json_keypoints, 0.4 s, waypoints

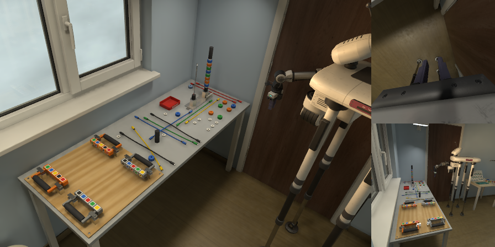R 562 -140 155, -1 -1 -100, 8 -100 0, 24. Base. Camera -255 1367 1155, 59 -54 -60, -63 -77 7
{"arm": {"points": [562.6, -138.9, 275.1, 559.7, -117.6, 155.0, 563.3, -161.6, 155.3]}, "base": [0.0, 0.0, 0.000]}

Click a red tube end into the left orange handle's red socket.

{"arm": {"points": [563.3, -139.1, 273.2, 561.9, -117.6, 153.1, 562.9, -161.7, 153.3]}}
